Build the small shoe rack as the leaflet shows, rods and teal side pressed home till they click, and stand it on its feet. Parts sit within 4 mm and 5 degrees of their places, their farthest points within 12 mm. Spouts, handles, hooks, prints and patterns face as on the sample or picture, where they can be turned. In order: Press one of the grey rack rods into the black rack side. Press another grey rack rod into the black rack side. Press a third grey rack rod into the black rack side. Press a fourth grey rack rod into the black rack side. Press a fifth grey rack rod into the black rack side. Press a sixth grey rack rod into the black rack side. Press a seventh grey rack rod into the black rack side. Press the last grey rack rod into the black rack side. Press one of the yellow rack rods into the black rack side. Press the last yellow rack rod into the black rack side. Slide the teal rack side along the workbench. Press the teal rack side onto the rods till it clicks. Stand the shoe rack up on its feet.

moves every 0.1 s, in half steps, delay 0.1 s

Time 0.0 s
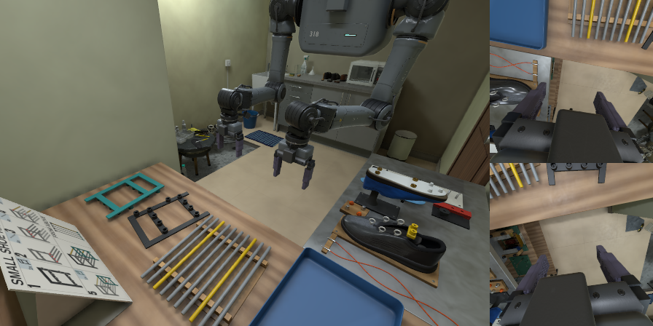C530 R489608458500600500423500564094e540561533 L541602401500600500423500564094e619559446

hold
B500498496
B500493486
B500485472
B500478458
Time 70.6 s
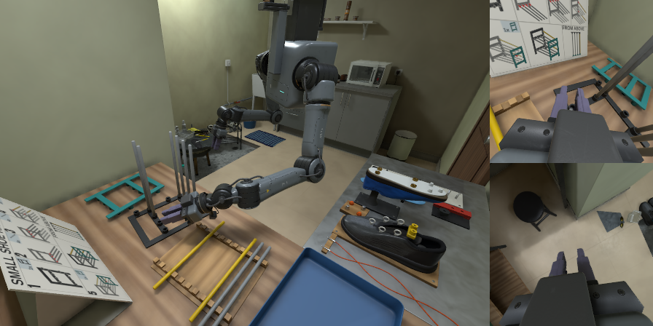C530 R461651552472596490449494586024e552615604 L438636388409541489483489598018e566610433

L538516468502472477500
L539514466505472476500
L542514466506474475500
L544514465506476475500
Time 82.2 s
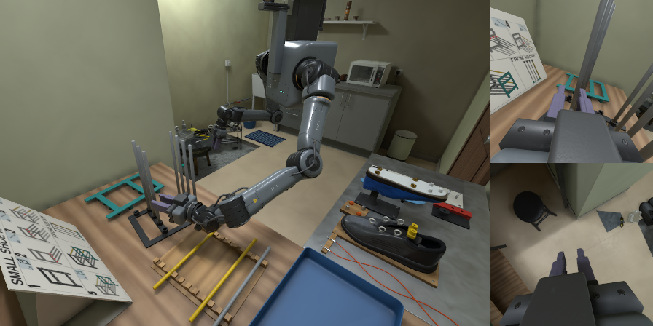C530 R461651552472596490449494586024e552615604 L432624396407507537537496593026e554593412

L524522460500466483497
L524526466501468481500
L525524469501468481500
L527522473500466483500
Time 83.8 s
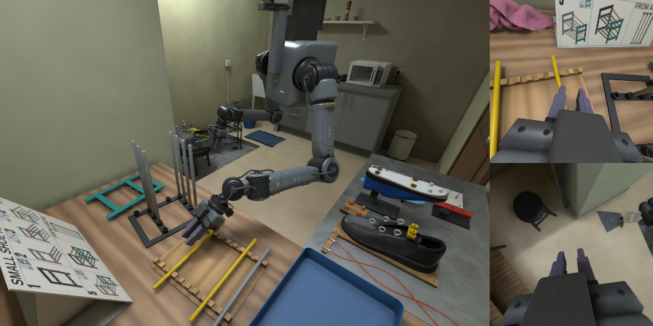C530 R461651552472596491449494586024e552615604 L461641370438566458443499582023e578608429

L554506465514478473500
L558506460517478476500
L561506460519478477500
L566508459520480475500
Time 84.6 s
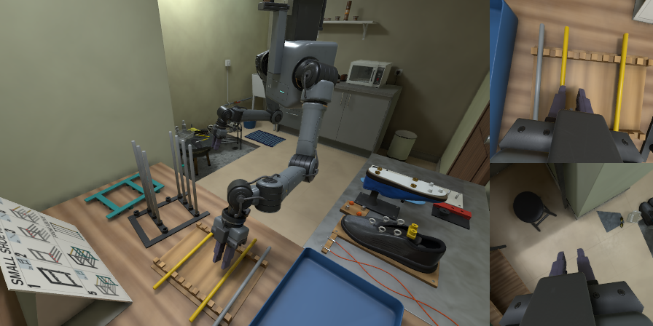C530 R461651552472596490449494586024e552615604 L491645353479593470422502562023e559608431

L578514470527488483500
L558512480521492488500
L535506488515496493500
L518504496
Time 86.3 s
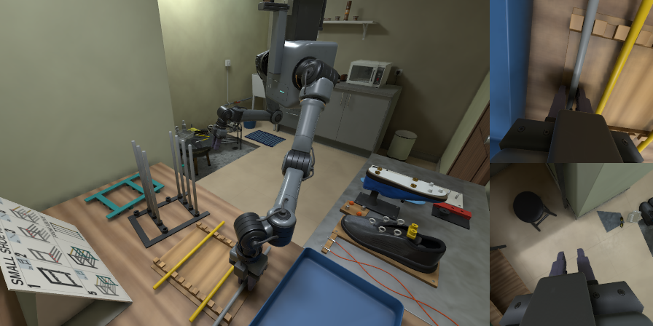C530 R461651552472596491449494586024e552615604 L508658348500600500417500556023e550599420

hold
hold
hold
hold
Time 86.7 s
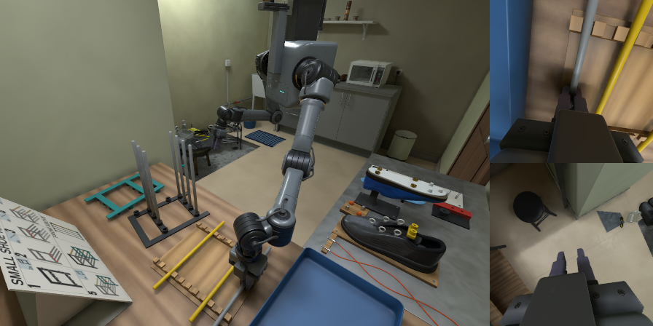C530 R461651552472596491449494586024e552615604 L508658348500600500417500556010e550599420

hold
L500498500499500502500
L498490499498500503500
L492480497495500504500
L473464493485502507500
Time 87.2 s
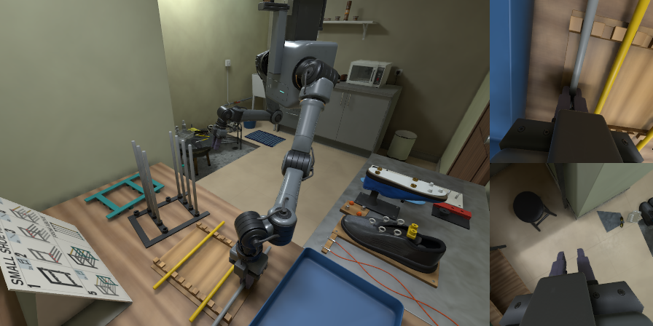C530 R461651552472596491449494586024e552615604 L507657348499600499417499556010e550599420

L449454488479504509500
L427450485475506514500
L410446482471506516500
L404446483469508519500
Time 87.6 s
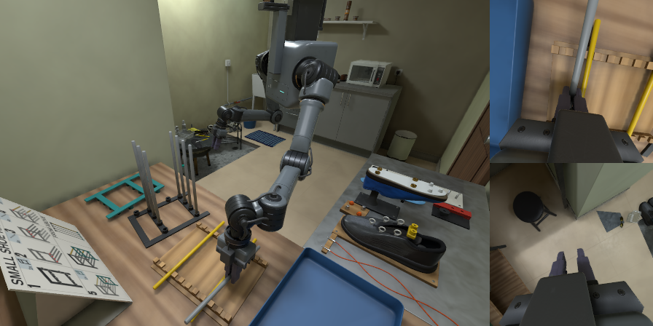C530 R461651552472596491449494586024e552615604 L494647345490598482419502558010e549600422

L407448490470510521500
L411450493470510521500
L416450494471512523500
L423452494474514526500
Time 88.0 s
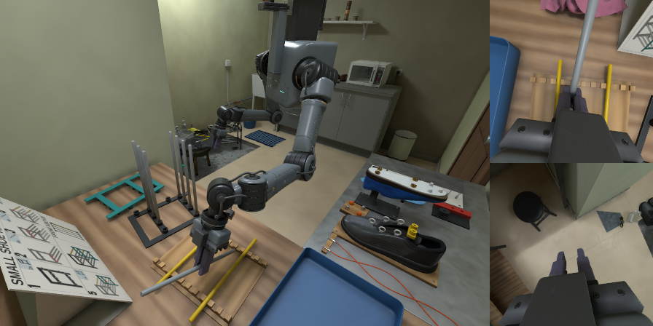C530 R461651552472596491449494586024e552615604 L474635342474589461423505563010e552599420

L428456498477514525500
L433458501477516525500
L437462502479518526500
L442466505480518528500
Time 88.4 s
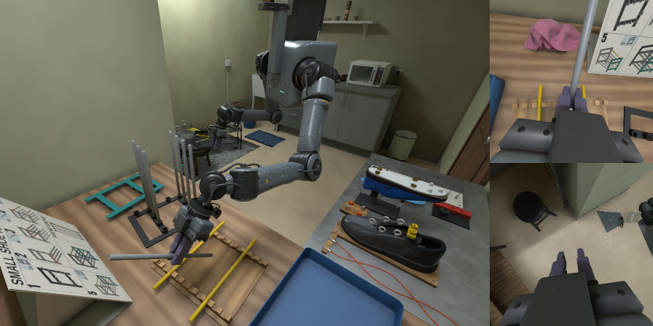C530 R461651552472596491449494586024e552615604 L460626342456576452429503570010e556598417

L447470509482520529500
L452474512485520528500
L455476515486522527500e513502499
L459478520486524527500e513502499
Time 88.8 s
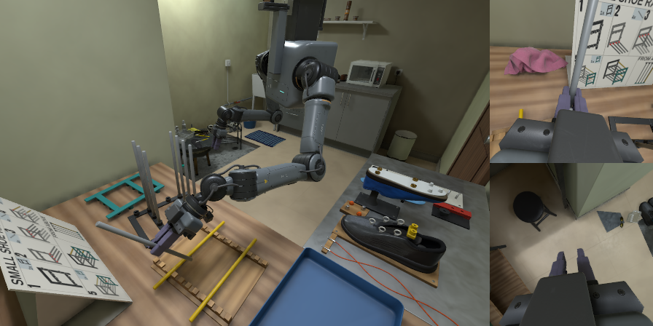C530 R461651552472596491449494586024e552615604 L446619345432555451441499581010e559599416

L464482523489524526500
L469486527491526526500
L472486532493528524500
L477486535494528523500
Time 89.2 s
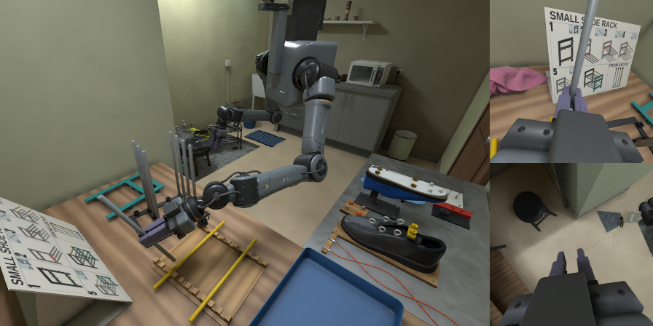C530 R461651552472596491449494586024e552615604 L438615350414536463459497591010e561599417

L480488538494530523500
L484490543495532521500
L487490545497532518500
L491490547497532518500
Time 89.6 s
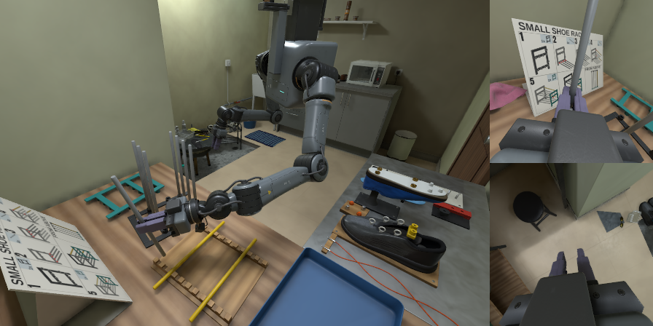C530 R461651552472596491449494586024e552615604 L434613359403520483482496598010e562599416

L493492551498534516500
L494494557500536514500
L494494560498536513500
L495498565499534512500
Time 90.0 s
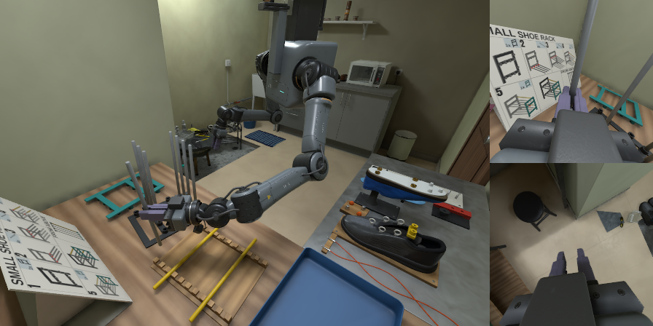C530 R461651552472596491449494586024e552615604 L432611371401508509509497600010e560596413

L496500571500536510500
L497504576500536507500
L498508575498536506500
L499516566498530503500
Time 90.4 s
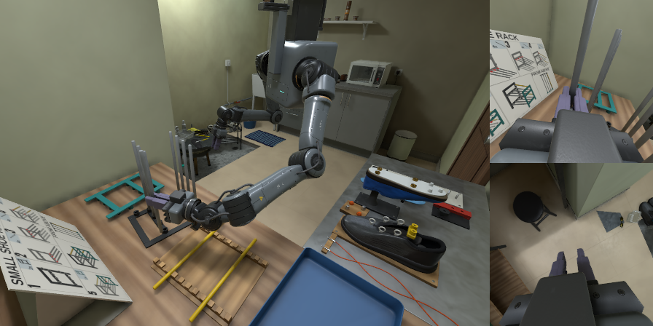C530 R461651552472596491449494586024e552615604 L431612388406501535535499594010e555592410

L497520549499520502500
L497520528500512500500
L497516510
L499508502
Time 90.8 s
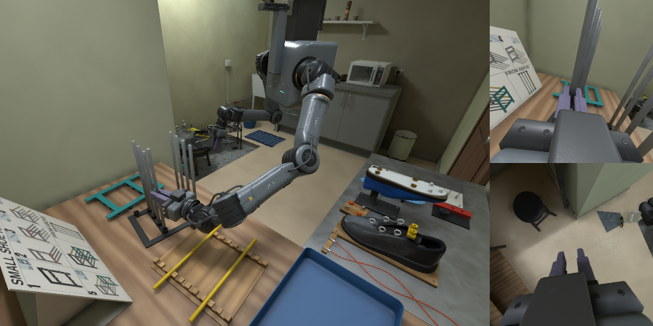C530 R461651553472596491449494586024e552615604 L431616397412500548548500588010e549588408

hold
hold
hold
L500506500
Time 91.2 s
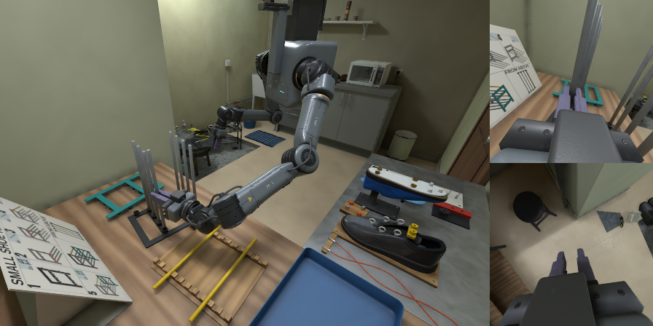C530 R461651552472596491449494586024e552615604 L431616397412500548548500588010e548587408

L499514502
L497520500
L498526499
L502528501
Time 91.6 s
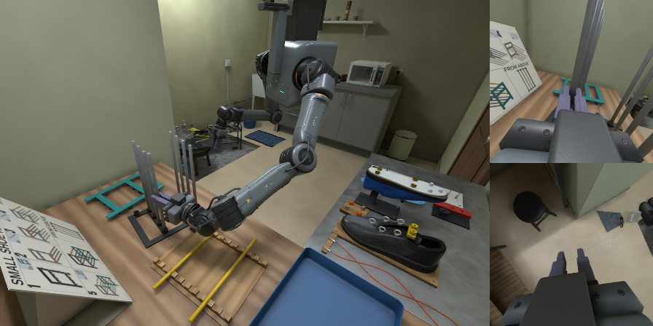C530 R461651552472596491449494586024e552615604 L430620397412500548548500588010e547587409

L503528502
L503524502
L507526505
L507524505
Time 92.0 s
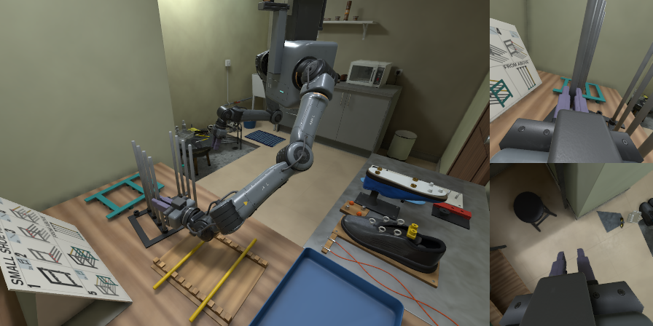C530 R460651552472596490449494586024e552615604 L430623397412498548548500588011e544586409

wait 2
L507518505
L507516505499500494510
L502510504498500496508
L499502502500500497516
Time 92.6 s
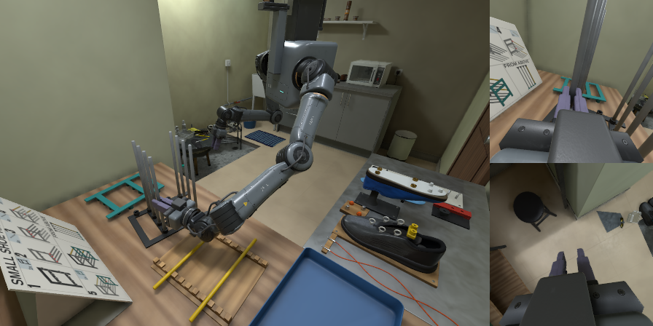C530 R460651552472596490449494586024e552615604 L430624397412499548548500588010e544586409

L499500502
hold
L500498497
hold
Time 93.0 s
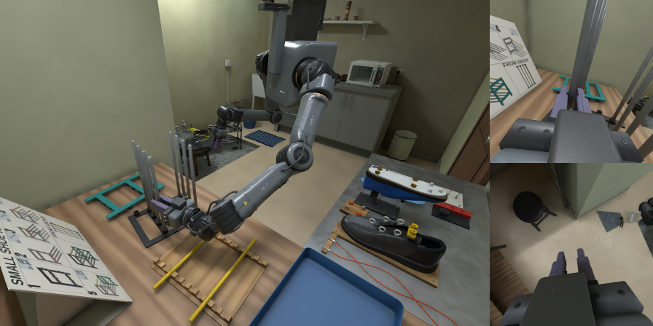C530 R461651552472596491449494586024e552615604 L430624397412500548548500588020e544586409

hold
L503500500
L511496495
L524494490
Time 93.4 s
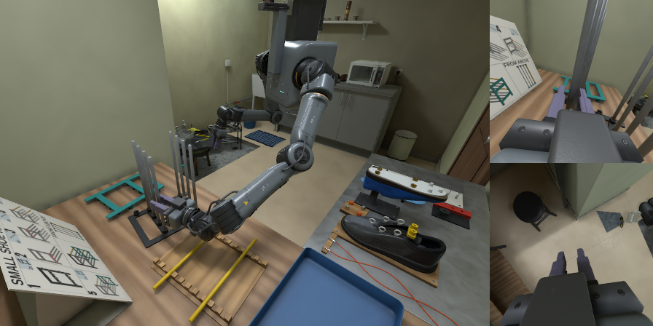C530 R460651552472596491449494586024e552615604 L431624397412500548548500588026e544586409

L545492493500502500500
L566492501497504500500
L580492518496504499500
L589494537494504501500
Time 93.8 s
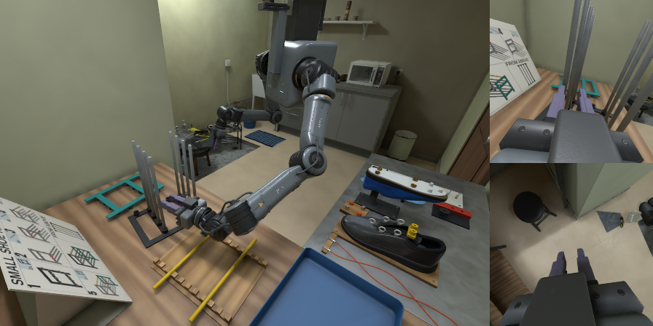C530 R460651552472596490449494586024e552615604 L440622396413500549549500587026e555589408

L588496553494502501500
L581496563496500499500
L569496572496500499500
L555494581496500499500
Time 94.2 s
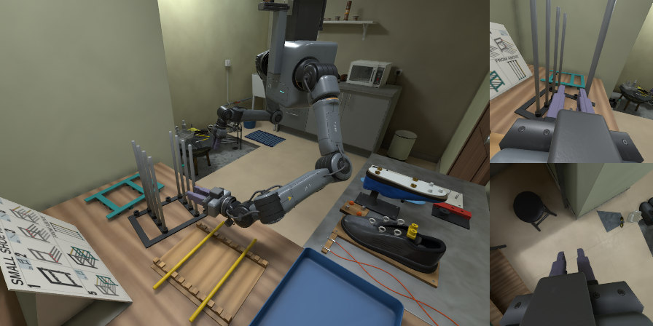C530 R461651552472596490449494586024e552615604 L461621409413504550550504587026e580597414

L534492590496498499500
L512490597495496497500
L492488597495496497500
L477486597496496499500e506530556
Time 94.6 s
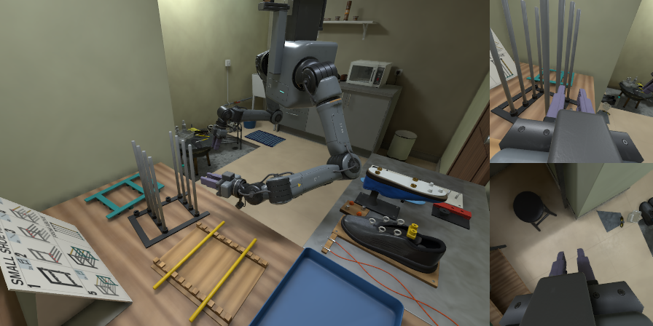C530 R461651552472596491449494586024e552615604 L467619426412507548548506587026e595603426

L472484598496494499500e497532559
L472480598497494498500
L473478596497494498500
L476478596497492498500
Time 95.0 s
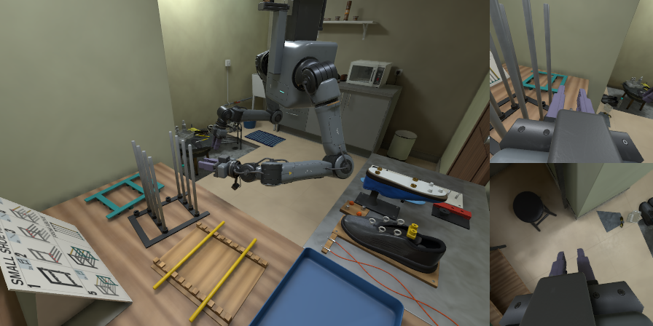C530 R461651552472596491449494586024e552615604 L460615451410510543544509589026e595609439

L480476596498492499500
L485474597498494499500
L487474597498494499500
L487474597500492497500
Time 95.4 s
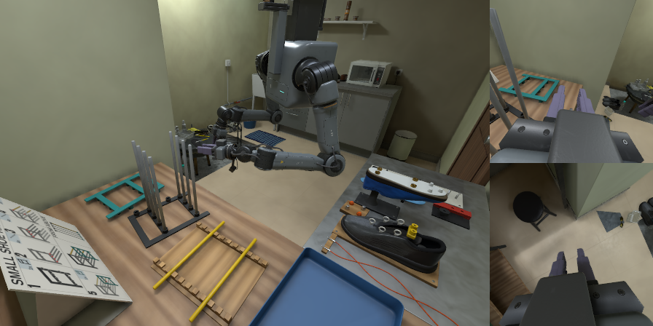C530 R461651552472596491449494586024e552615604 L456609472408512538539510592026e594614452

L490474593500492497500
L493476586e493506581
L496482561501496498500e496502564
L498488538e499500539
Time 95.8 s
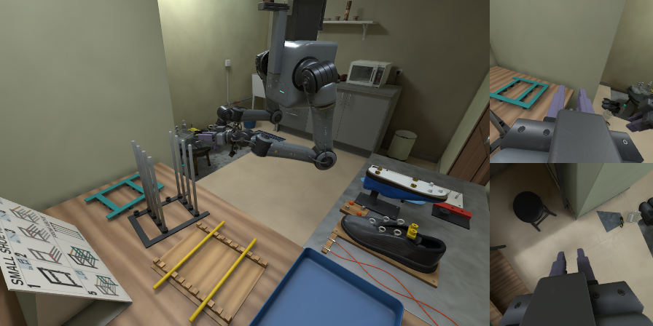C530 R461651553472596491449493586024e552615604 L454604492407514533535509593026e592616470

L500494517
hold
hold
hold
B500501504
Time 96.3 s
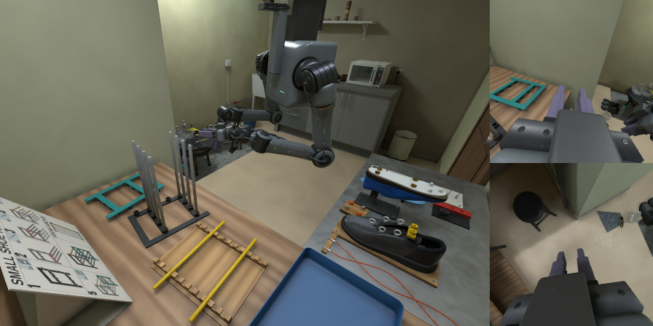C530 R461651552472596491449494586024e552615604 L453603495406514532534509594026e592616475

B500501512
B499501520
B499501528
B499502536
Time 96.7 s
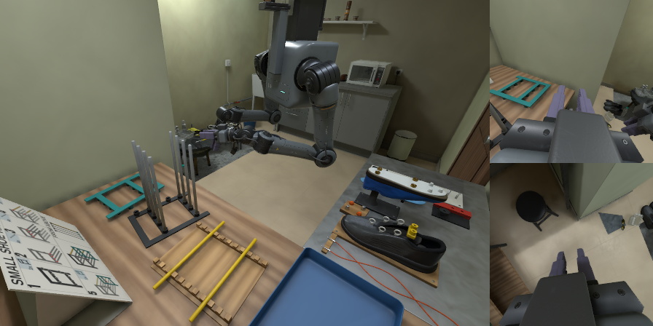C530 R460651547473596489445494583024e550615603 L455603490405514528530509595026e594616475

B498503543
B498504550
B498505556
B498506562
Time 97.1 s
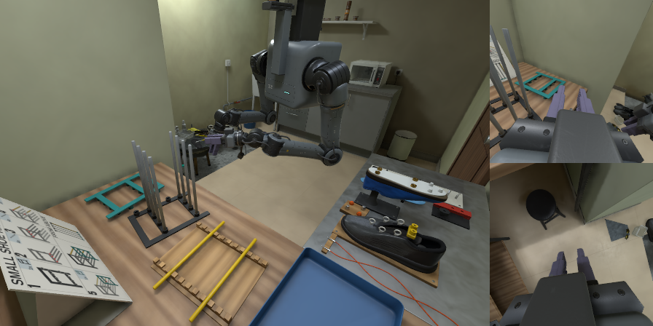C530 R460651532474596486434494575024e542615600 L464603475402514515516509598026e602616479

B498506567
B498507571
B498509574
B498510577
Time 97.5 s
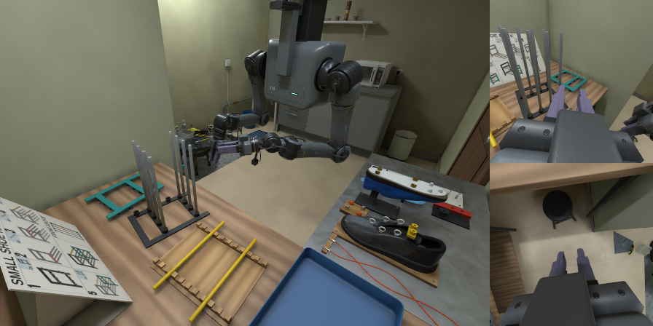C530 R464651508478596481420493559024e530615593 L480603453401514494495509599026e614616486

B498510579
B499511580
B500512580
B501512579
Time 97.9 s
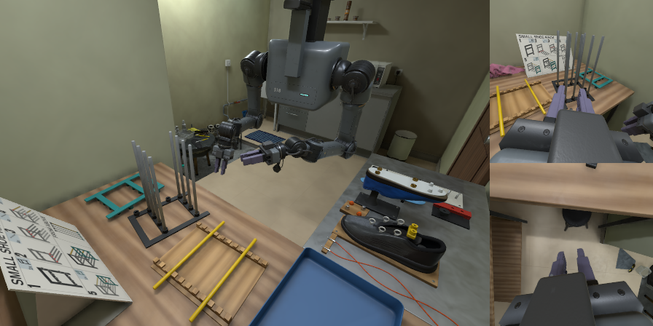C530 R476651481483596476408493537024e519615579 L505603431406514470471509595026e626616496

B502512578
B502512575
B503512572
B504511568
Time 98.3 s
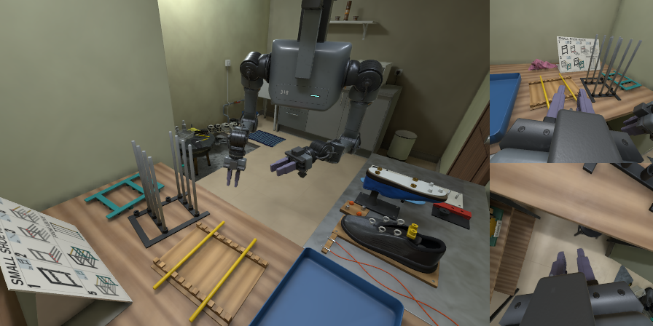C530 R494651456490596472401493514024e512615562 L534603415416514448449509585026e636616508

B504510563
B504509558
B504508551
B504507545
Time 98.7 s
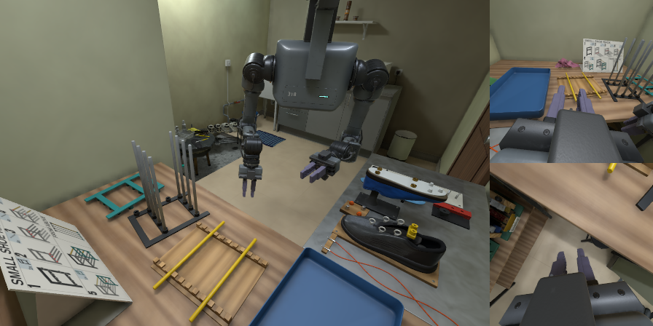C530 R511651439495596471400493495024e509615546 L558603406427514433433509574026e641616517

B503506538
B503504531
B502503523
B501502514
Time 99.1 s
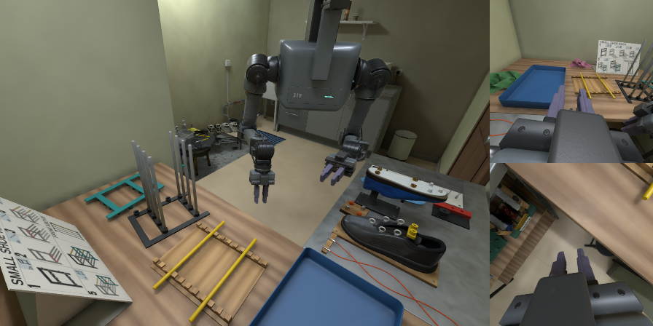C530 R523651431498596471401494484024e508615535 L573603403435514425425509566026e643616523

B501501506
hold
hold
hold
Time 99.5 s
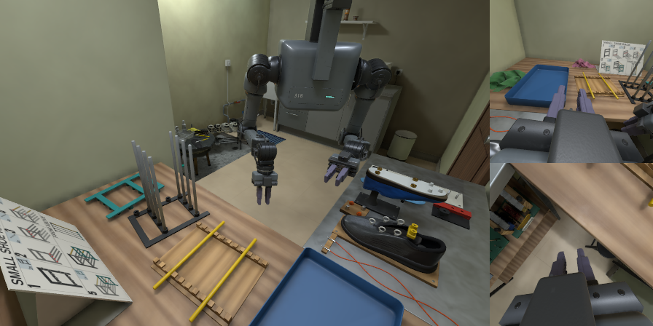C530 R525651429499596471402494482024e508615533 L576603402437514424424509565026e644616525

hold
hold
hold
R497494488500504500500
R494488471500508500500
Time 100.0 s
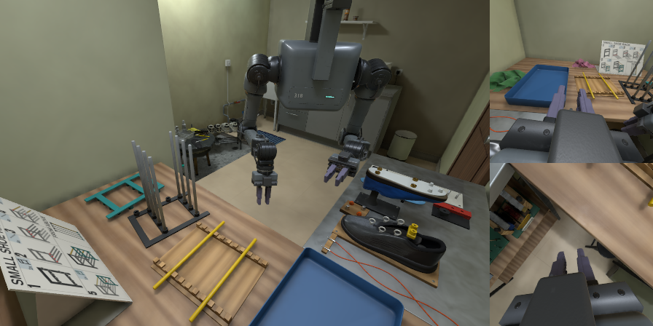C530 R525651429499596471402494482024e509615533 L576603403437514424424509565026e644616524

R487482446500512500500
R479478426500518497500
R473480414500522497500
R469484409501524498500
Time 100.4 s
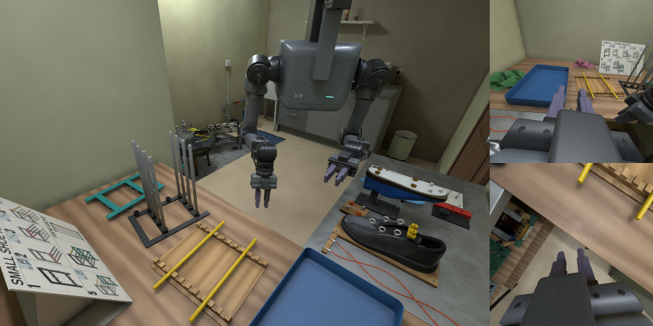C530 R522648418497596471400495492024e510618521 L576603403437514424424509565026e644616525

R466490407501524498500
R466496407501524498500
R466500407502526497500
R463500407503526495500
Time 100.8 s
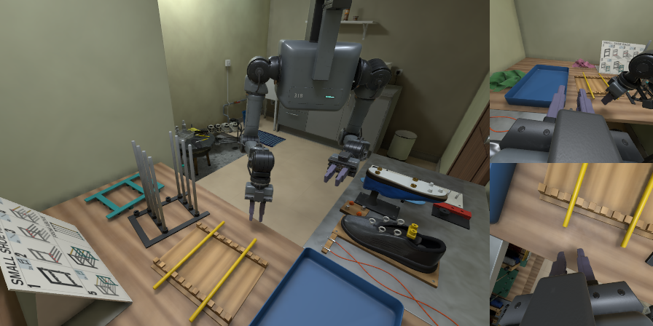C530 R515646397493596473401496510024e511618499 L576603403437514424424509565026e644616525

R462498409505526496500
R461500410505526496500
R458500411506528495500
R457502415508530496500
